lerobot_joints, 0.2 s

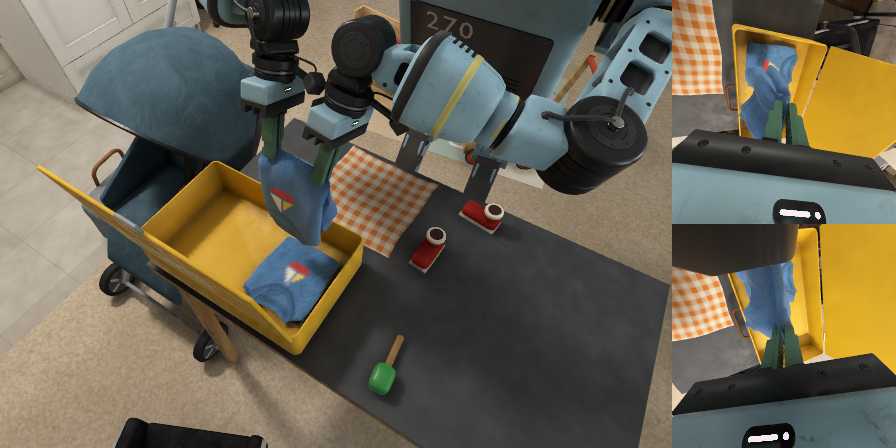R joints 114 53 -94 124 72 -76 -18, 478 -201 293, 38 9 -92, 93 1 38, 5. L joints 100 1 -78 92 -121 94 171, 485 -98 295, 37 -11 -92, 92 -6 38, 7. Torso joints 460. Base. Camera 859 150 806, -49 -29 -82, -51 86 0
{"right_j1.pos": 114.0, "right_j2.pos": 53.0, "right_j3.pos": -93.7, "right_j4.pos": 123.6, "right_j5.pos": 72.4, "right_j6.pos": -76.2, "right_j7.pos": -18.4, "right_grip.pos": 4, "left_j1.pos": 100.1, "left_j2.pos": 0.6, "left_j3.pos": -78.2, "left_j4.pos": 91.9, "left_j5.pos": -121.4, "left_j6.pos": 94.3, "left_j7.pos": 171.5, "left_grip.pos": 6, "t1.pos": 460.3, "forward.pos": 0.0, "left.pos": 0.0, "turn_left.pos": 0.0}

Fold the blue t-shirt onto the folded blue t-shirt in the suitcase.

{"right_j1.pos": 114.0, "right_j2.pos": 53.0, "right_j3.pos": -93.7, "right_j4.pos": 123.6, "right_j5.pos": 72.3, "right_j6.pos": -76.2, "right_j7.pos": -18.3, "right_grip.pos": 0, "left_j1.pos": 100.0, "left_j2.pos": 0.6, "left_j3.pos": -78.2, "left_j4.pos": 92.0, "left_j5.pos": -121.4, "left_j6.pos": 94.3, "left_j7.pos": 171.5, "left_grip.pos": 6, "t1.pos": 460.3, "forward.pos": 0.0, "left.pos": -0.1, "turn_left.pos": 0.0}
